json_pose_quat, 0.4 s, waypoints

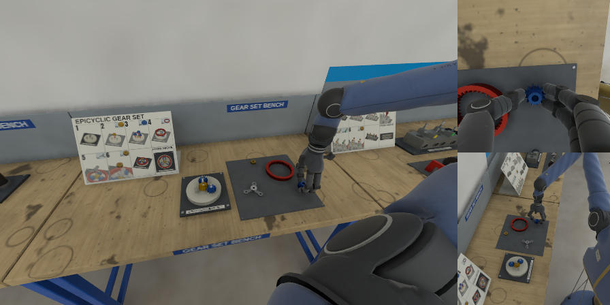R 379 -595 39, 0 1 -100, -87 49 0, 30, tips 0 -26 176, 15 26 178, -15 26 178. Head -33 37. Camera 126 -56 587, 67 -43 -60, -54 -84 0
{"arm": {"position": [0.379, -0.595, 0.039], "rotation": [0.002, -0.506, 0.862, 0.002], "gripper": 0.030, "thumb": [0.000, -0.026, 0.176], "index": [0.015, 0.026, 0.178], "middle": [-0.015, 0.026, 0.178]}, "head": [-0.572, 0.641]}

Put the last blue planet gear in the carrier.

{"arm": {"position": [0.403, -0.550, 0.103], "rotation": [0.003, -0.531, 0.847, 0.001], "gripper": 0.015, "thumb": [0.000, -0.018, 0.174], "index": [0.015, 0.020, 0.176], "middle": [-0.015, 0.018, 0.176]}}
